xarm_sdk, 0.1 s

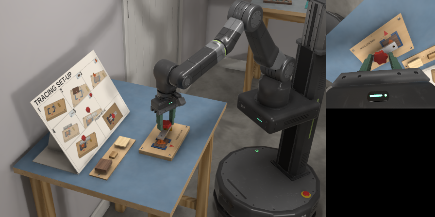R 691 116 78, 1 0 -100, 97 22 1, 47. Base. Camera 1332 1294 1030, -39 -74 -55, -88 47 0
arm.set_servo_cartesian([691.2, 115.7, 77.9, 179.7, 0.3, 103.0])
arm.set_gripper_position(365)
base.move(0.0, 0.0, 0.0)

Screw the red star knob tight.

arm.set_servo_cartesian([690.8, 115.7, 77.9, 179.8, 0.3, 131.5])
